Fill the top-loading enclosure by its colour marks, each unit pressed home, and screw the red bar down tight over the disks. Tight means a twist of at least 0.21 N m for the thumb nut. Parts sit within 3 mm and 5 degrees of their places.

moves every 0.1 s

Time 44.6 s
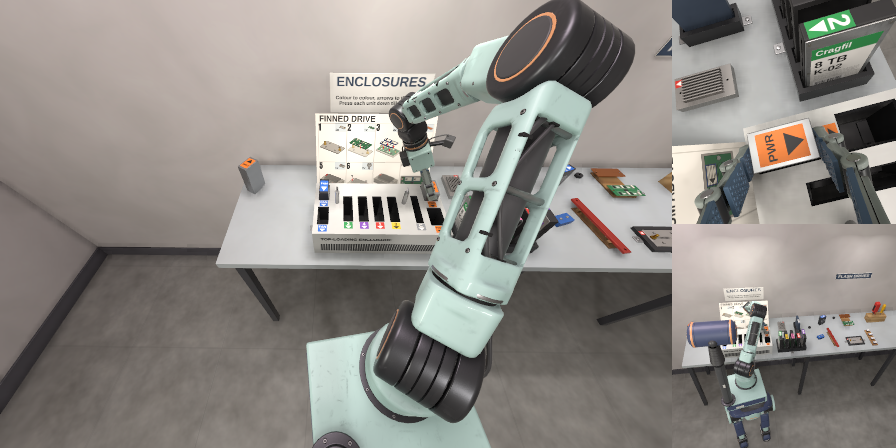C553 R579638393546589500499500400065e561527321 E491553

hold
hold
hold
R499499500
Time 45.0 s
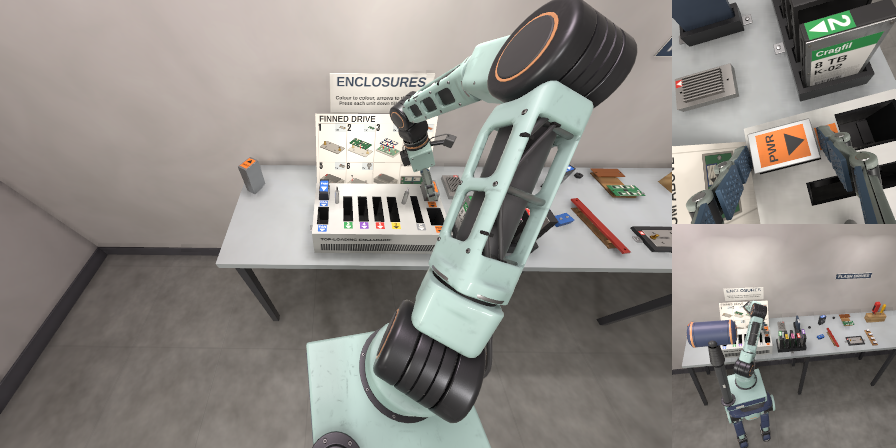C553 R579638393545589500499501400075e561527321 E491553

R499491500
R500482500
R501474499
R500470499
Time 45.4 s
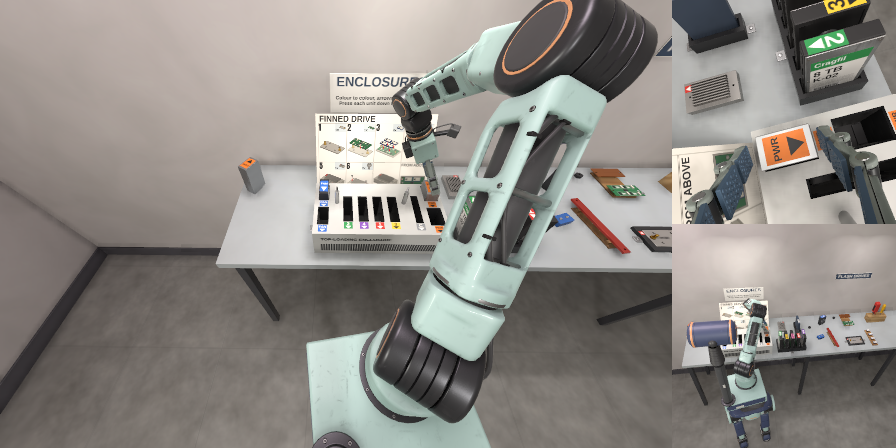C553 R579629393545589500499501400075e560524318 E491553

R500467500
R500467501
R501474500
R500483500
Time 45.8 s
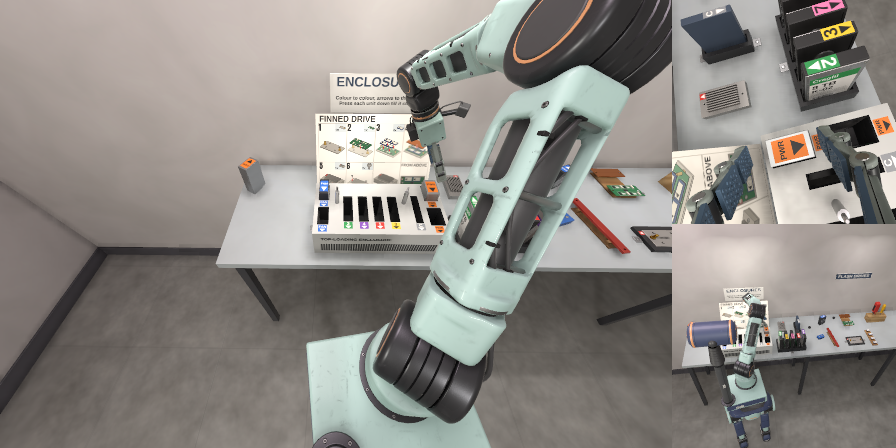C553 R579616393545589500499501400075e558519313 E491553

R500492500
R500498500e504501500
hold
hold
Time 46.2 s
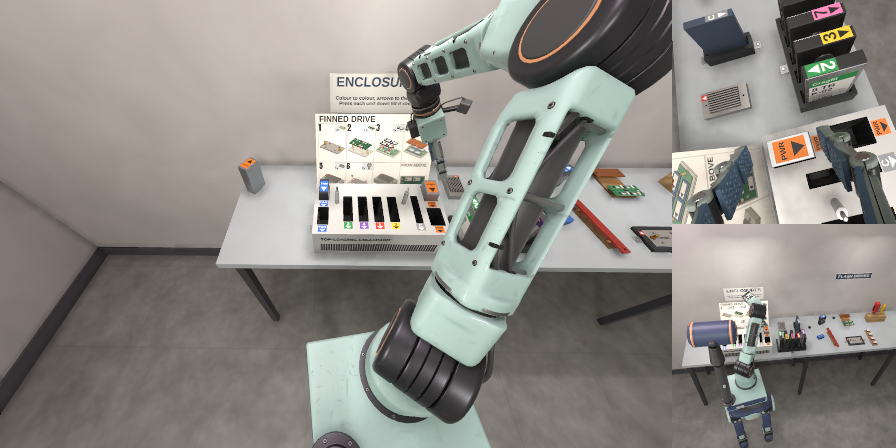C553 R579615393545589500499500400075e559519313 E491553

hold
B497496499
B492488498
B486479497
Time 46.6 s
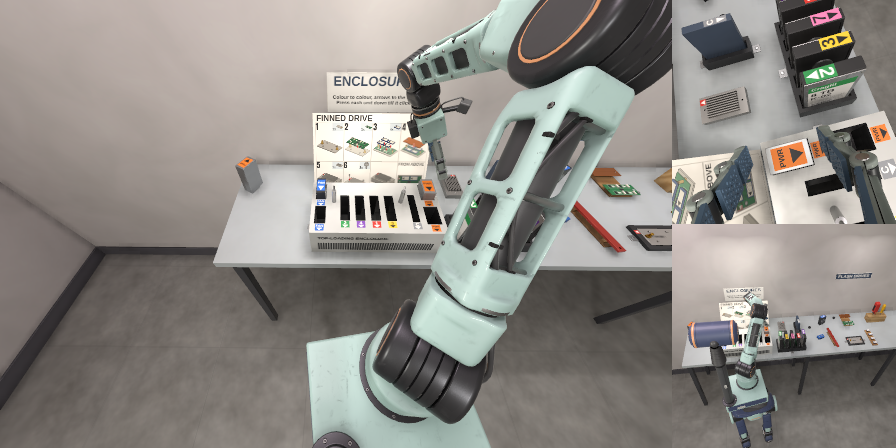C553 R579615393545589500499500400075e558519313 E491553

B483474496
B481471496
B481471496
B483474496
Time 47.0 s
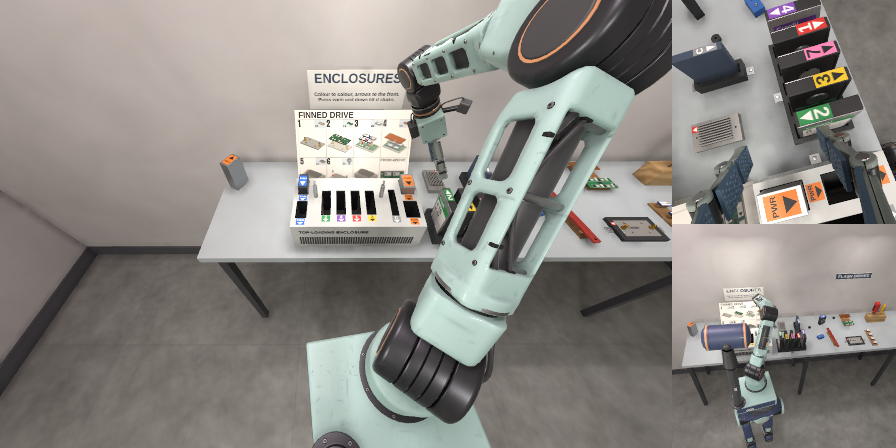C553 R579615393545589500499500400075e557519314 E491553

B487480497
B492488498
hold
hold
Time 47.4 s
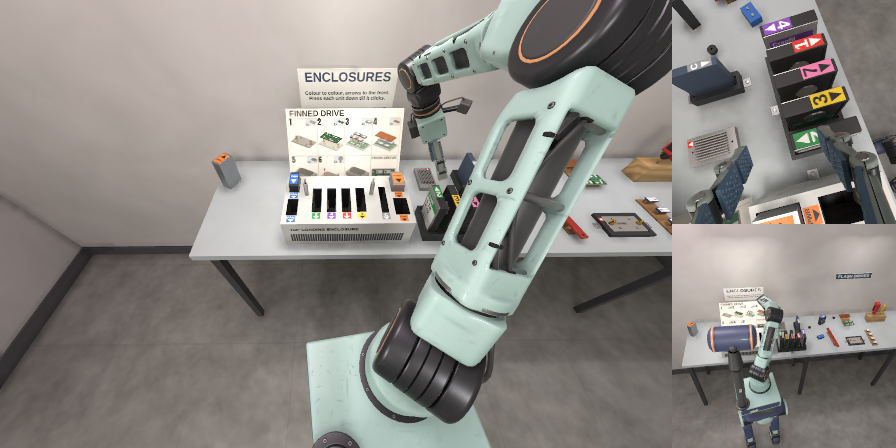C553 R579615393545589500499501400075e559519313 E491553

hold
hold
hold
hold
R504494499500503501500
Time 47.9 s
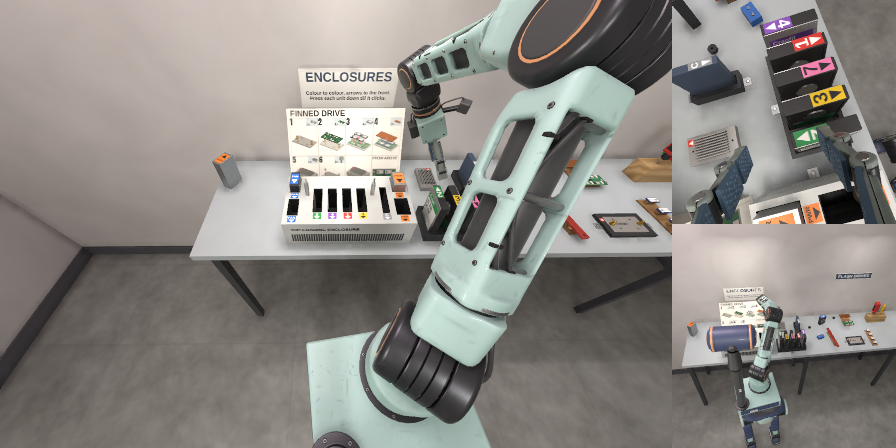C553 R579615393545589500499500400075e559519313 E491553

R509489497500507502494
R519493495501515505500
R528502493501523507490
R532507493502526508500
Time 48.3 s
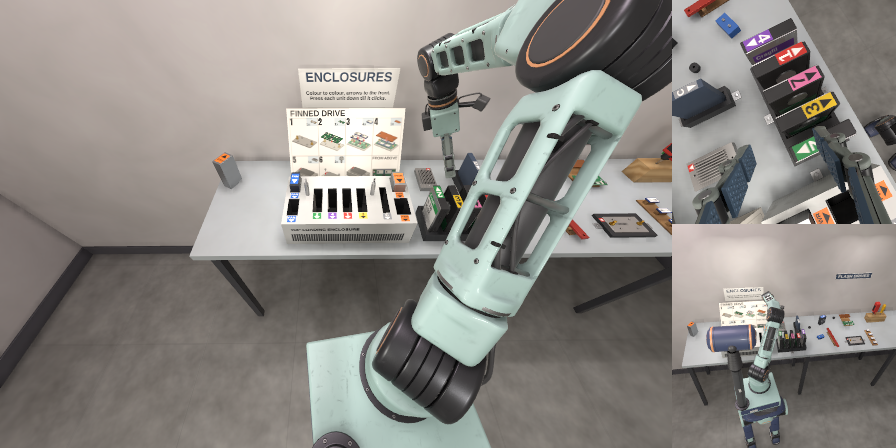C553 R587613391538592491477501403064e563521313 E491553

R531507492503526507495
R532506491503527507500
R532506492504527507495
R533507492505526506500
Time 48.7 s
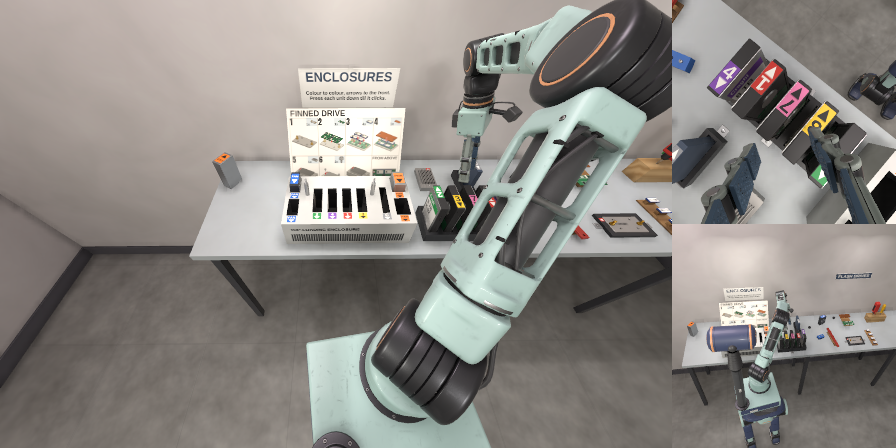C553 R601616387521596484439500421054e571526315 E491553

R532507492506526505495
R531506493506526505500e522511494
R532507492506526505496
R532507492507526504500
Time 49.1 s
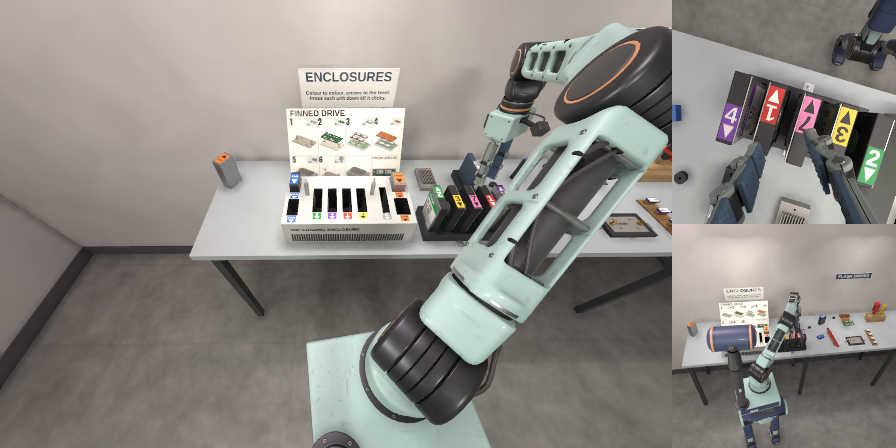C553 R615619384507599487413500451044e580531312 E491553

R532506493508526502496
R531505493508525501500
R527505494507522501500
R521504496505517501500
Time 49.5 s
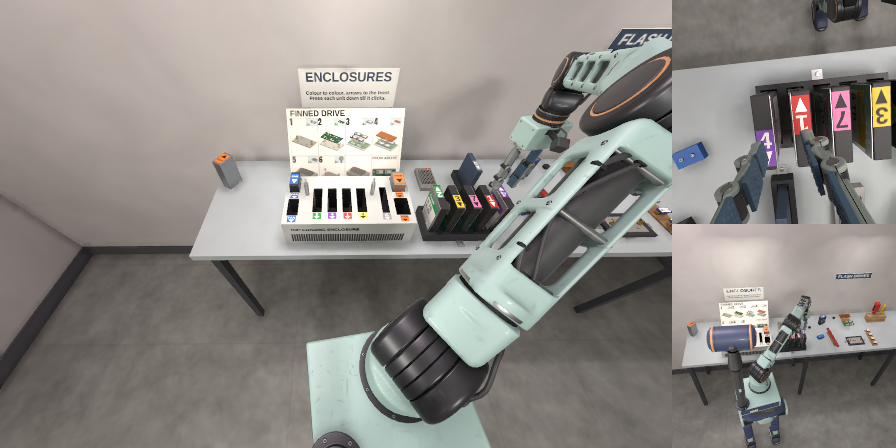C553 R629621381501600497401500487040e586533308 E491553

R514503497504512500500
R507501498
R502500500500501500497
R500500501500500500500
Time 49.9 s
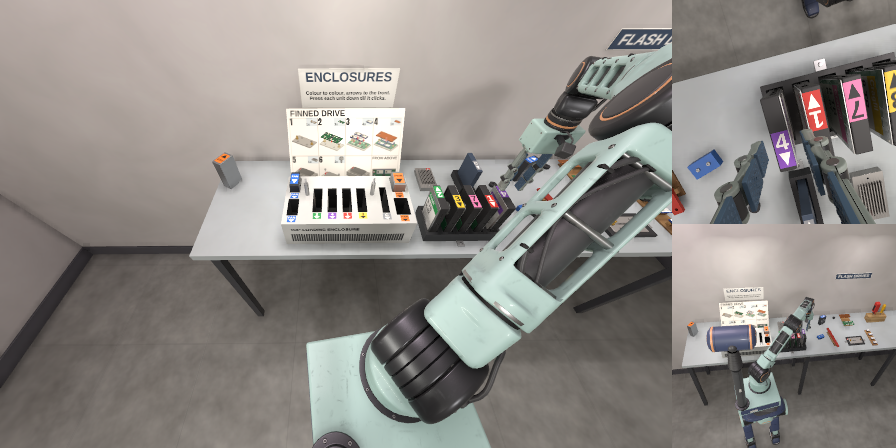C553 R633622380500600500400500498040e588533307 E491553

hold
hold
hold
hold
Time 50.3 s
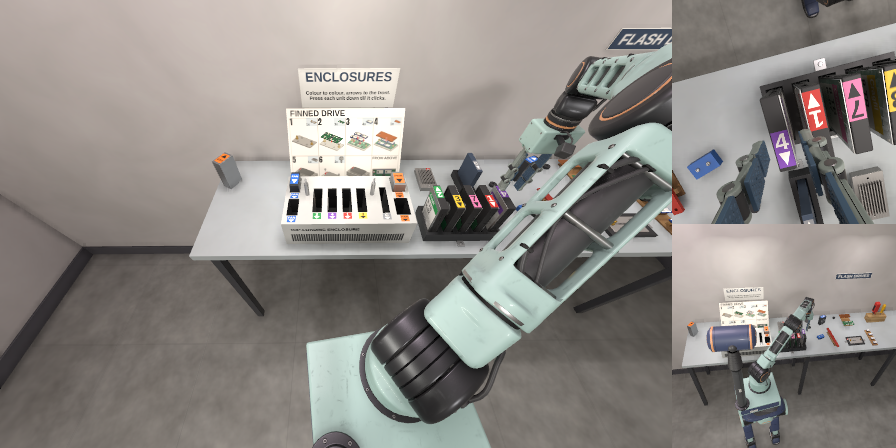C553 R633622380500600500400500498037e588533307 E491553

R502510498500501500500
R504519497
R504523498500501500500
R502521499
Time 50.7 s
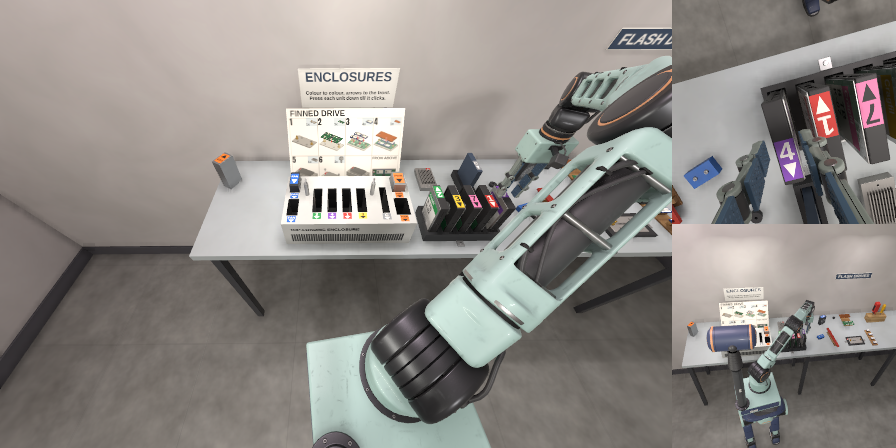C553 R634629379500600500400500499037e589535307 E491553

R500519499
R500515500
R500508500
hold
